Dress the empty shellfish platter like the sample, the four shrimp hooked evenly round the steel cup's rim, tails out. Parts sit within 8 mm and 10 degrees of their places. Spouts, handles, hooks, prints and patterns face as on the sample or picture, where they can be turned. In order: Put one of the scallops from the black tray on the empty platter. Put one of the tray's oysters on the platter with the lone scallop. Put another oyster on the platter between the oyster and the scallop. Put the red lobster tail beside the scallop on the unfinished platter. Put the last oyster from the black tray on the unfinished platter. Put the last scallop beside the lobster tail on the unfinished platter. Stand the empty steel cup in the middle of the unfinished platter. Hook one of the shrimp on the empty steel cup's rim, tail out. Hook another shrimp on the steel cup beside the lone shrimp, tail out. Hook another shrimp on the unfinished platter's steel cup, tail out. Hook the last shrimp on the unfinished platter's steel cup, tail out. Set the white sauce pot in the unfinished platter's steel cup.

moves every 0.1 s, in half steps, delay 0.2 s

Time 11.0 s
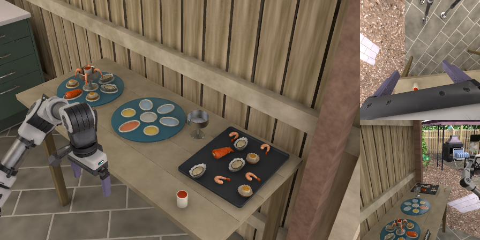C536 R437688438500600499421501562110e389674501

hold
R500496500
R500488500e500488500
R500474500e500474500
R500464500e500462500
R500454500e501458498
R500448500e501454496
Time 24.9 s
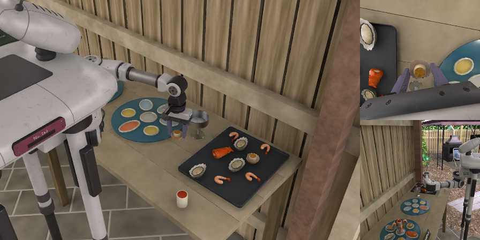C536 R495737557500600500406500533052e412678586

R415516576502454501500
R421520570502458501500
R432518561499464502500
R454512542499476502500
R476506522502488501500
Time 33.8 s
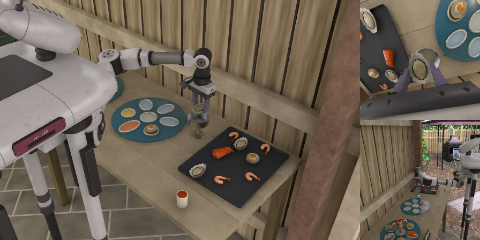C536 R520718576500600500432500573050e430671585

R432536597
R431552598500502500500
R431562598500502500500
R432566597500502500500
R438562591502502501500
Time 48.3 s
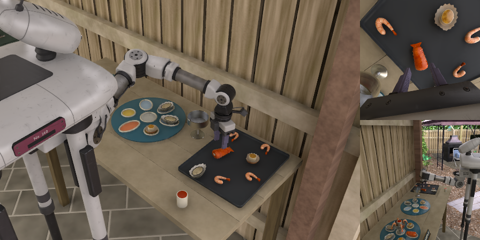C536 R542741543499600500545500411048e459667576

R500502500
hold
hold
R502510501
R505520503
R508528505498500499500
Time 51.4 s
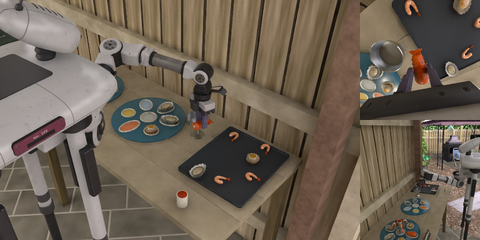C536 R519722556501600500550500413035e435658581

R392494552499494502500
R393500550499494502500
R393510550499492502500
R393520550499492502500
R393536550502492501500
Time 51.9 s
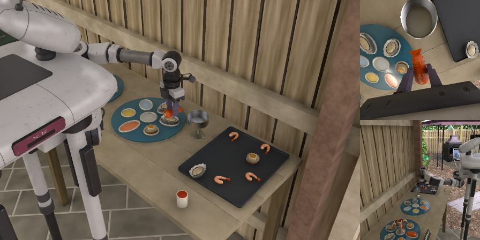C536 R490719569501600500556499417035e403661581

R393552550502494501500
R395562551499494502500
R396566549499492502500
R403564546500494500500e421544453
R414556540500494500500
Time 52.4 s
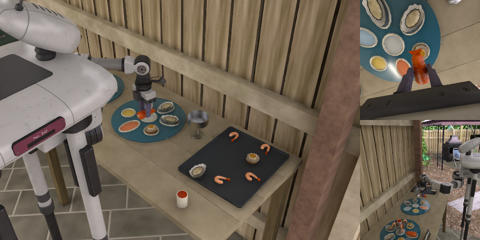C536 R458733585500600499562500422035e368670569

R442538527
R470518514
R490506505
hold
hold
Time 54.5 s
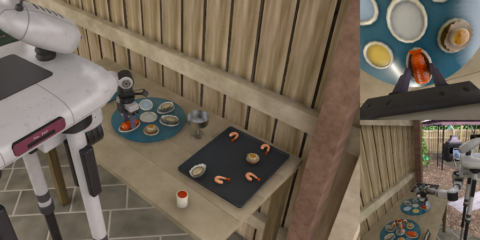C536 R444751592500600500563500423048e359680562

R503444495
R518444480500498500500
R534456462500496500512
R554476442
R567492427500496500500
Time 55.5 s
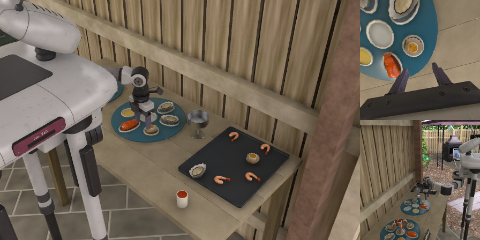C536 R463737571500600501567500426060e373671572

R576500416500494500500
R576500416498494499500
R575500418498494499500
R577502419500494500500
R577504419500496500500e631502504
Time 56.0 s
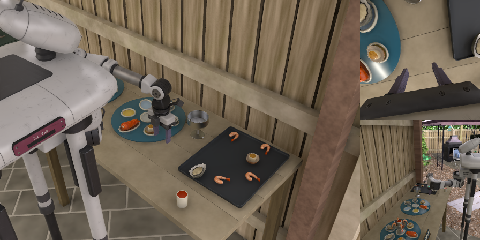C536 R485737548500600500571500429060e402668583

R577512419498496499500
R575520418498494499500
R571522424500494500500
R563520433
R542514454499498497500
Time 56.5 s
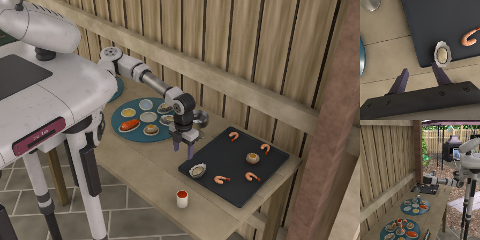C536 R506740525500600500574500433060e437668583

R521508475499498497500
R507502493
hold
hold
R503508502
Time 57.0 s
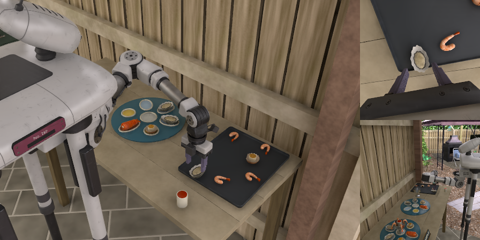C536 R516743514500600500576500435060e453669579

R507518504
R507526507
R507528507
R505528503
R502524501500498500497
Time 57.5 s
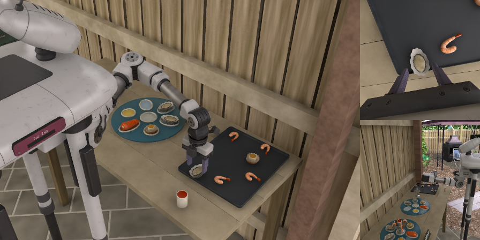C536 R517746515500600500576500435060e454671579

R502518501500498500496
R500512500500500500500
hold
R500502500500500500497
R500500500
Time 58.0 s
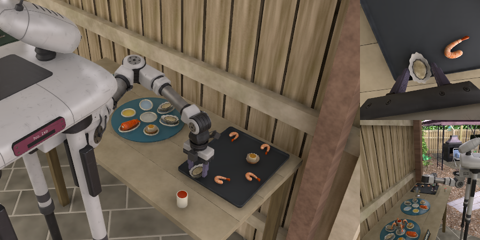C536 R518752516500600500576500435056e455674579

R500500500500500500497
hold
R500500500500500500497
hold
hold
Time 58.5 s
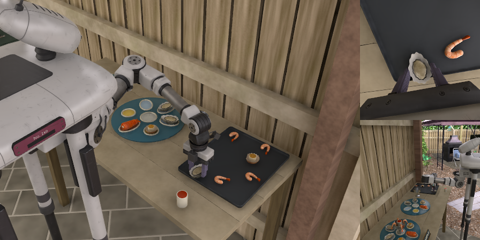C536 R518752516500600500576500435050e455674579

R500492500500500500496
R500480500500500500509
R500460500
R498442506500504500500
R489438524500514500500
R477448547500524500500
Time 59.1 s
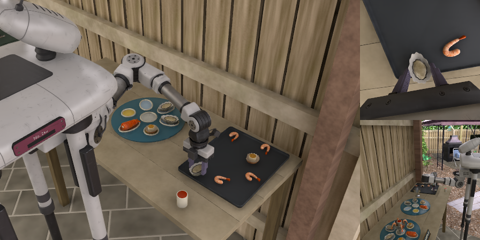C536 R518746516500600500576500435049e453670579

R465468572500538500500e420498524
R457486591499550502500e403512528
R453498601499556502500e396516523
R451500604500556500500e396518516
R449500603500556500500e398520510
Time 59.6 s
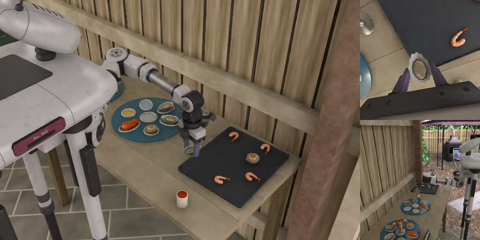C536 R509736534500600499550499414049e431669584

R449500603500558500500
R451500604500558500500
R451500604500556500500
R451500604503556499500
R451500604503558499500
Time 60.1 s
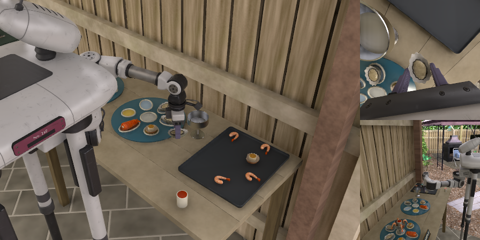C536 R496737559500600499505499400049e409674585

R451500604500558500500
R451500604500558500500
R451500604500558500500
R451500604502558501500
R451502604502556501500
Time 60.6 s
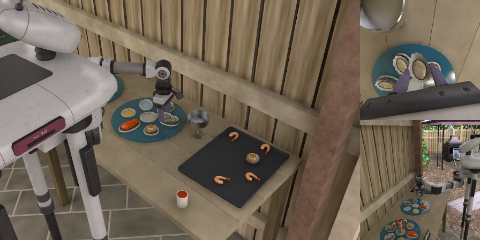C536 R481737591500600499448500414049e390678581

R451504604500556500500
R451510604500558500500
R451514604503558499500
R455516598503554499500
R461518585502546501500
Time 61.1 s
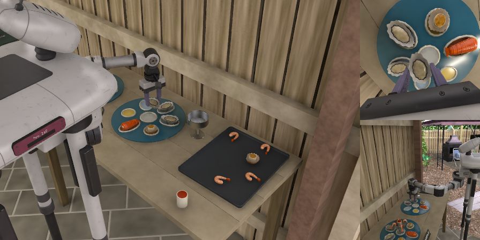C536 R467738620500600499412499453049e386681580

R475514557502532501500
R488506530502518501500
R495500511
R501498503500502500500
hold
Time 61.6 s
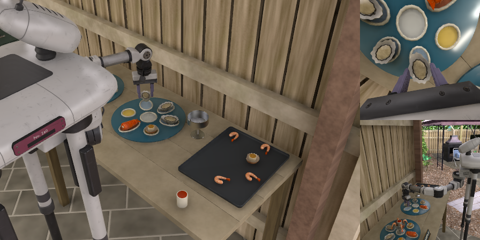C536 R459742635500600500402500481049e387683581

R501500498
hold
R500500500
R500504500
R499514497
R501522496
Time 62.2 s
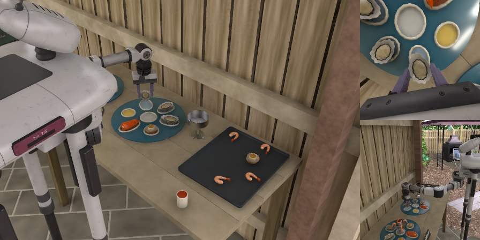C536 R459742636500600500402500482049e387683581

R501526496501498498500
R498528496
R497526498
R501520498
R503514499
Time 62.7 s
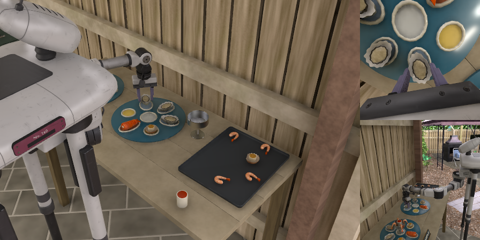C536 R459747635500600500402500481049e386685580

R500510500500500500510
Re500510500
R500500500
hold
hold
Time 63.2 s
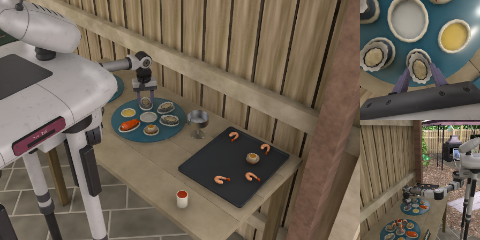C536 R459751635500600500402500481049e386688580

hold
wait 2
R500492500
R500482500
R500460500
R505440496
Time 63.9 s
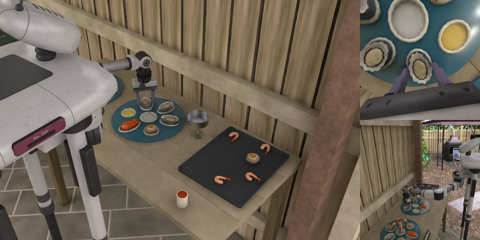C536 R459750635500600500402500481059e386688580

R519428482500504500500
R540426464500506500500
R563428443499508502500
R580436428499510502500
R587458421500512500500
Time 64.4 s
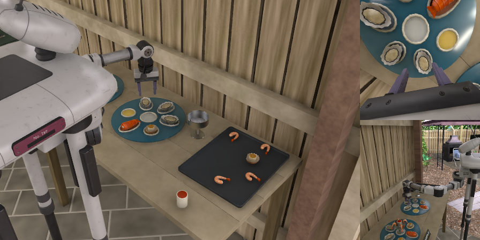C536 R465733629500600501401500484059e389677581

R589480419498512499500
R589494419498512499500
R589498419500512500500
R590500418500512500500
R590500418498512499500
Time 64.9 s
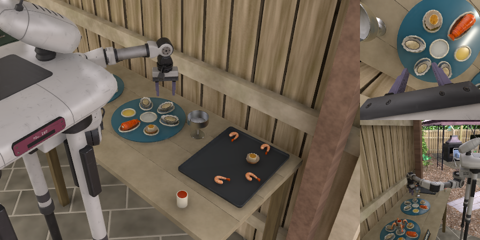C536 R487725610500600500400500494059e400673584

R589500419498512499500
R589500419500512500500
R589500419500512500500
R590500420500512500500
R590500420498512499500
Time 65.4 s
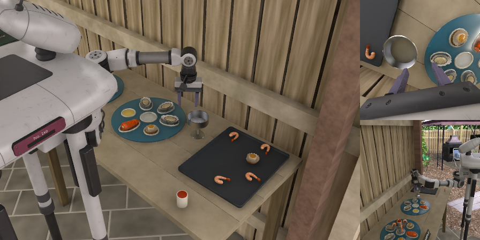C536 R514724585500600500400500507059e426672585

R589500419498512499500
R589500419501512498500
R590504420501512498500
R591516419500512500500
R591530419500512500500
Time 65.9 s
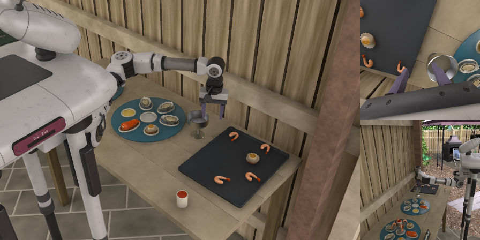C536 R536724565500600500401500517059e447671581

R589548419501512498500
R587560421499512497500
R582560425499510497500
R573554435501510498500
R550538456
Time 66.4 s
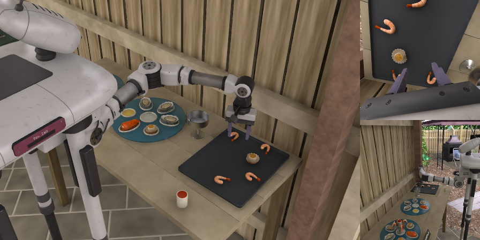C536 R561734543500600500404500528059e474677568

R526520479500504500500
R509508494
hold
hold
hold
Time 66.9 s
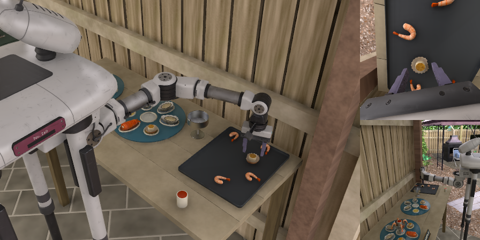C536 R573743532499600500406499533059e486682558

R501508503
R504518505501498498500
R506526506
R506528506
R504528505
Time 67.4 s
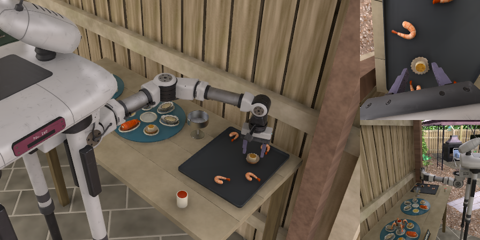C536 R573746533500600500405500532059e486683558

R502524504498500499497
R500518500498500499496
R500512500
R500506500
R500502500500500500497
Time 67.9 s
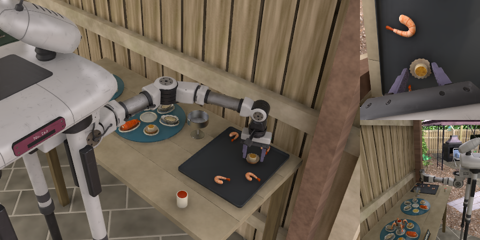C536 R574752534501600499405501532055e486687558

hold
R499500502500500500497
hold
R500500500
R500500500502500501497
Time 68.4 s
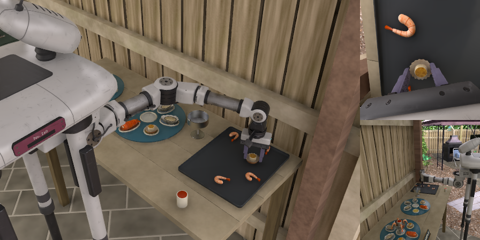C536 R574753534501600499405501532050e486687558

hold
R500500500
R500498500
R500492500
R500482500
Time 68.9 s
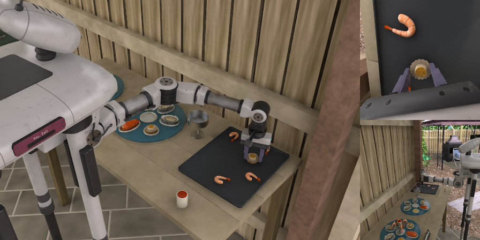C536 R574753534500600500405500532048e486687558

R500460500
R495438504498496499500
R477426514500484500500
R456424527500470500500
R431424543500454500500e436466554
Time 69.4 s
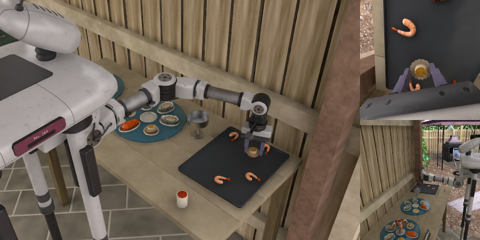C536 R573742535501600500405501530048e486682558

R412424555500442500500e416462562
R403430561499436502500
R400438561499434502500
R401460560499434502500
R401482560499434502500
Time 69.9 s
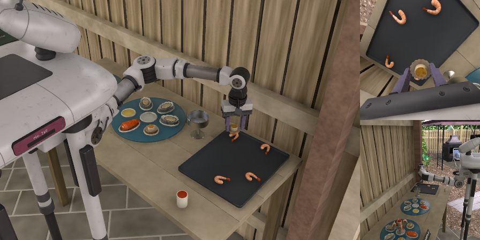C536 R549721550501600500403501475048e461669575

R400496561499432502500
R400500561500432500500
R401500560500434500500
R403500561499434502500
R403500561499434502500
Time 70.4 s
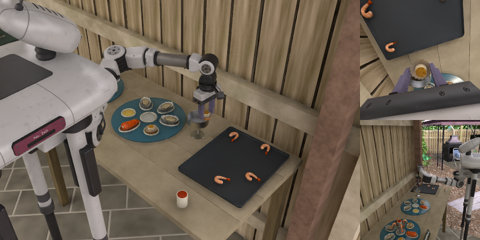C536 R522718566501600501437501423048e432665583

R403500561499436502500
R401500560500436500500
R401500560500434500500
R403500561499434502500
R403502561499434502500
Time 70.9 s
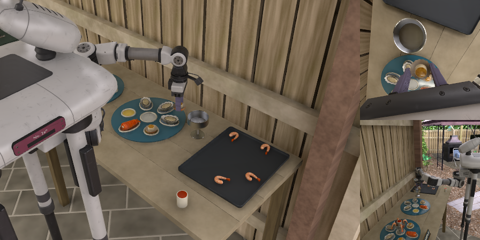C536 R497718581501600500487500401048e409663583

R403508561500434500500
R403518561500436500500
R401536560499436502500
R404554559499434502500
R404564559502434501500e436530473
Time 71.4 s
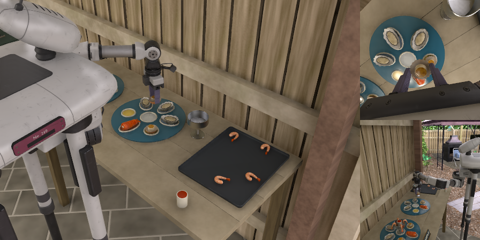C536 R471721598501600500548499412048e384661576

R404566559502436501500
R409562555500440500500
R421554549500448500500
R448538533502464501500
R472518517502482501500
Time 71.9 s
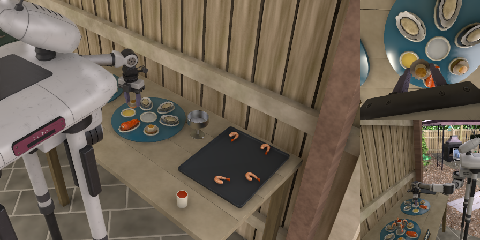C536 R443740615501600499591499459048e366670567

R490506508
hold
R501500498500500500500
hold
R500500500
R501506503
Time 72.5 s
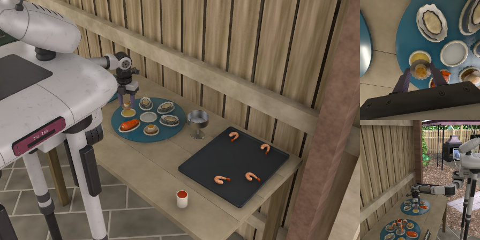C536 R439743617500600500594500467048e365671566

R502516504
R502522504
R502524504
R501522503
R499520502
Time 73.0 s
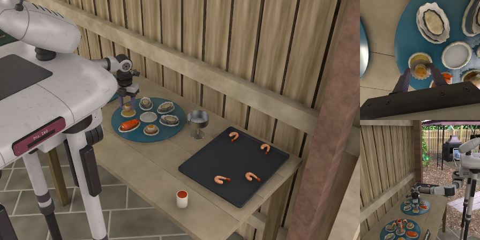C536 R440747618500600500594499467048e366673567

R500516500
R500512500500500500513
hold
hold
hold
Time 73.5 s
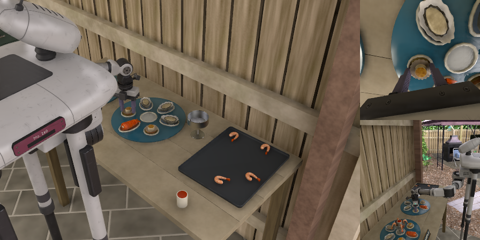C536 R439751618500600500594500467052e366675568

hold
hold
R500492500
R500482500
R501460498
R507440497500502500500
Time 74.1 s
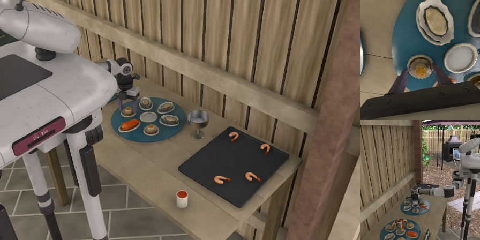C536 R439749618500600500594500467061e366674567

R525428488499504502500
R550426475499506502540
R578430460500508500540
R598438449500512500540
R608458444500512500540
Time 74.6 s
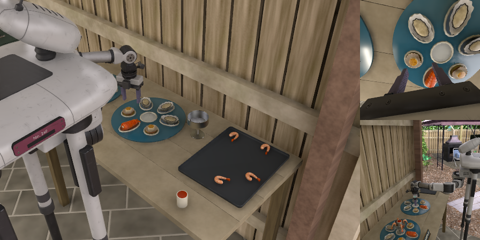C536 R447732614500600500593500464061e368666568

R611478443500512500539
R609492442500514500500
R609498442500514500500
R612502442500512500500
R611502443500512500500
